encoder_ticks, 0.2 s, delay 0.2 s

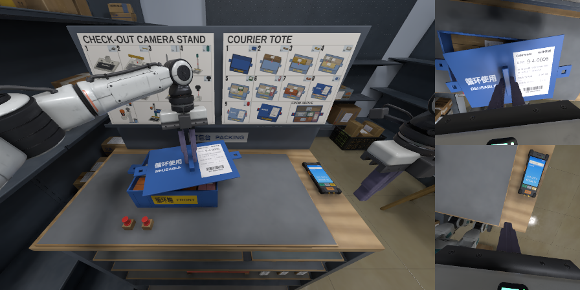R joints 133 77 -124 114 -78 94 29, 378 -383 166, 0 0 -100, 10 -99 0, 0. L joints 98 17 -89 65 105 -101 -116, 515 92 168, -19 -4 -98, 24 -97 -1, 15. Torso joints 384. Base. Head 0 38. Camera 157 0 506, 79 0 -62, 0 -100 0
3560,2920,641,3348,1157,3115,2383,0,3159,2240,1034,2786,3243,897,728,15,384,0,0,2048,2049,2481

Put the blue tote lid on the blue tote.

3560,2920,641,3348,1156,3115,2383,0,3149,2295,1029,2803,3223,870,537,0,384,0,0,2048,2049,2481
